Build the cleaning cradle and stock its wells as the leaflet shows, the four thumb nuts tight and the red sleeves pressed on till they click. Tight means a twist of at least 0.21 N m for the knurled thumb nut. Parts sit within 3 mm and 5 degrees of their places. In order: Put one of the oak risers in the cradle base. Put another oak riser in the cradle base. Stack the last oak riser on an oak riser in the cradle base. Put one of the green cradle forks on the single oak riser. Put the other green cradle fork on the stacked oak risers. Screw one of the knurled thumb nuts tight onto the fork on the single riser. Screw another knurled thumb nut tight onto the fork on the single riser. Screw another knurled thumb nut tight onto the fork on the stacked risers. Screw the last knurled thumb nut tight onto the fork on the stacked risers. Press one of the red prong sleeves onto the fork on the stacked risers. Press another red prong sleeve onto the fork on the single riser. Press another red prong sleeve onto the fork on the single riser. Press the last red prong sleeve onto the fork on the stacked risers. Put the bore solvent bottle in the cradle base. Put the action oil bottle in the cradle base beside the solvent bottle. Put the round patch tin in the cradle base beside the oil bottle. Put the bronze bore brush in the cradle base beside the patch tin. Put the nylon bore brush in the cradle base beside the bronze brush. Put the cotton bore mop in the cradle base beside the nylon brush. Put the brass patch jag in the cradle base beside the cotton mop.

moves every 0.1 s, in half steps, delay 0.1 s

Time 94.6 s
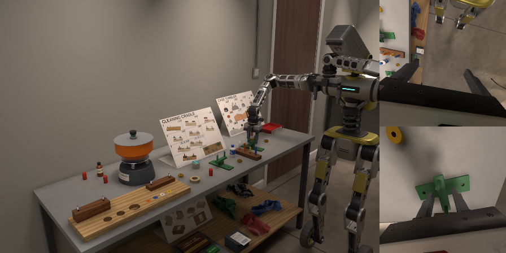C518 R596684716501600500579500439044e633590764 L676598641500600500566500425110e716552581

R500510500
hold
hold
R500500500500500500460
R500500500500500500460
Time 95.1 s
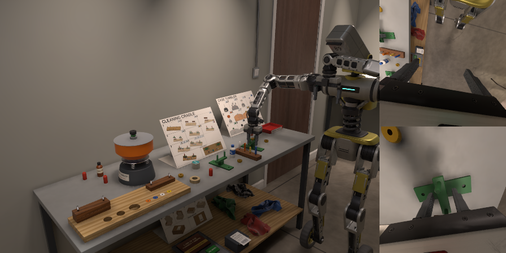C518 R596686716500600500579500439044e633591763 L676598641500600500566500425110e716552581

R500500500500500500467
hold
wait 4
R500478500
R498456498500502500500
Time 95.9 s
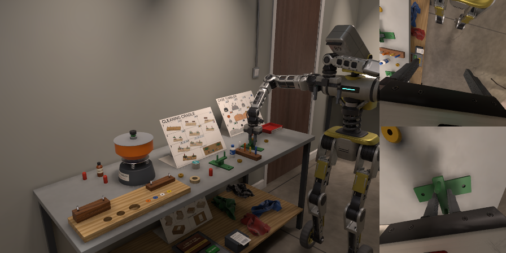C518 R596686716500600500579500439021e633591763 L676598641500600500566500425110e716552581

R491442493500510500500
R486438488500520500500
R478444485500528500500
R473456482500534500500
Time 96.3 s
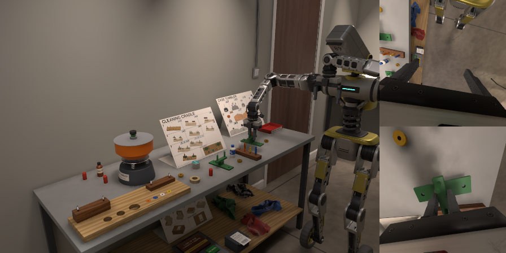C518 R594673714500600500572500431021e634588765 L676598641500600500566500425110e715552581

R473466478500538500500
R471470478500538500500
R471472480500538500500
R471472480500538500500
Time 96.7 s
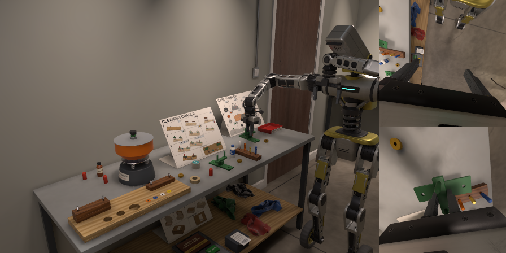C518 R588667710500600500553500415021e632589763 L676598641500600500566500425110e716552581

R473470478500536500500
R473472480500536500500
R473474482500534500500
R477476483500530500500e483498480
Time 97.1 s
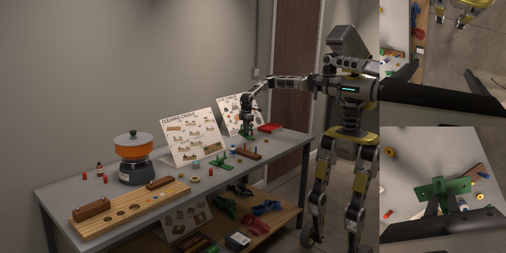C518 R582660706500600500527500404021e629591759 L676598641500600500566500425110e716552581

R480478485500526502500e488496484
R484484488500520502500e490498487
R489490493500514500500
R493492495500508500500
